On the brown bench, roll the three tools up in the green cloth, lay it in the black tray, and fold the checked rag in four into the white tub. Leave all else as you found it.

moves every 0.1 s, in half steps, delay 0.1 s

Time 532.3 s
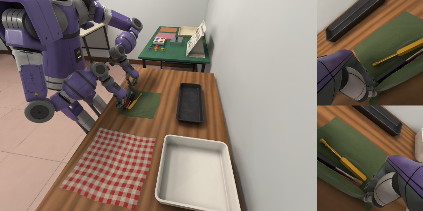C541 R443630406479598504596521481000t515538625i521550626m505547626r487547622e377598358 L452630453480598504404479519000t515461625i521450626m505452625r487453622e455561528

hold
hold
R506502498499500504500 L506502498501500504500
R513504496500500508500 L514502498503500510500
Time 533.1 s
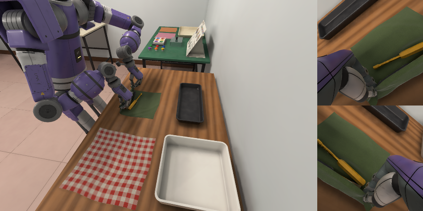C541 R447631405470595506593531482000t515539625i521550626m505547626r487547622e384599360 L457631452470595506407469518000t515461625i521450626m505452625r487453622e457558527

R535520492504500513500 L535520492504500515500
R525516493503500510500 L526516495503500510500
R512508497 L513510496
L504504499
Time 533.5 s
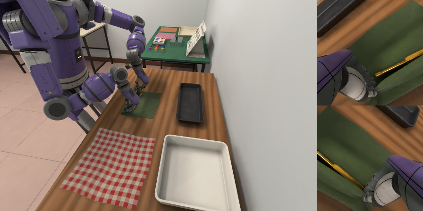C541 R455636404458590508589543483000t515539625i521550626m505547626r487547622e393599363 L464636450459591508411458517000t515461625i521450626m505452625r487453622e460557523

R500500500
hold
hold
hold
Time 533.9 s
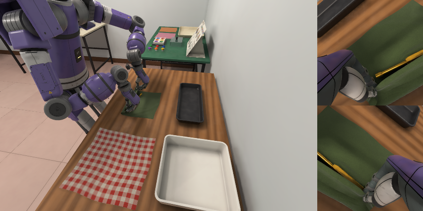C541 R455636404458590508589543483000t515539625i521550626m505547626r487547622e393599363 L464636450459591508411458517000t515461625i521450626m505452625r487453622e460557523

R500498500t505536481i497478489m500491494r500502500 L500498500t505465481i497521489m500509494r500497500
R502496499t502515493i500499499m499506499r500508500 L500496500t502486493i499502499m499494499r499489501
R502494499499500498500t500489499i500518500m499518501r498527502 L502492501499500498500t500511499i500483500m498482500r499478502
R500490500498500494500t499479500i500523500m498529502r499525500 L502488501498500494500t499521500i500477499m497475501r500479500
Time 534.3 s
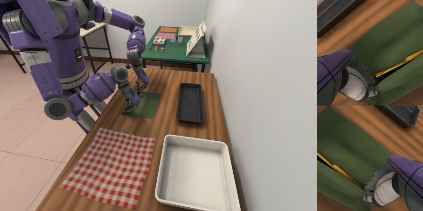C541 R456635404458591508589542483000t516541624i522552626m505551625r487552622e393599363 L465635450459591508411458517000t516460623i522447626m506449625r487447622e460557523

R498478499496500487500t500473501i499522499m499523500r501518500 L501480502496500487500t499527501i499477499m498479500r501486499
R497470497497500480500t500484501m500512499r502508498 L499470504497500480500t500516501i499486499m499488500r501491498
R496470501496500476500t500495500 L501468510496502478500t500505501i499496500r500493499e495486518
R493476512495500472500i500501500 L506474513494504479500m500499500e492486523
